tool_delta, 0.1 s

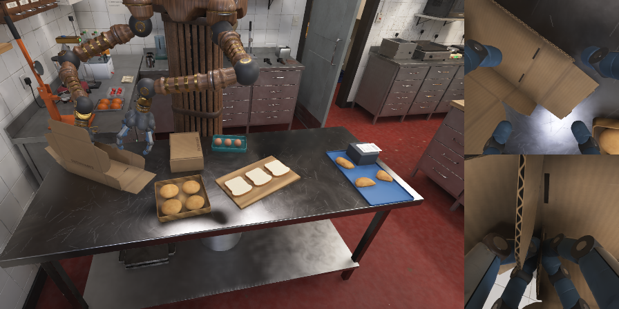R -760 803 1013, -25 90 -35, 45 -22 -87, 2, tips 0 -12 178, 10 1 177, 0 10 177, -10 -3 177. L -431 670 988, -34 94 -3, 54 22 81, 129, tips 0 74 179, 74 0 179, 0 -74 179, -74 0 179. Base. Camera 1723, 2 59 81, 100 -4 0

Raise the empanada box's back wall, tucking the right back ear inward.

R500498507501501500498t500522485i471498477m500468477r530503478 L501499502499500500501t500500500i500500500m500500500r500500500 B500500500
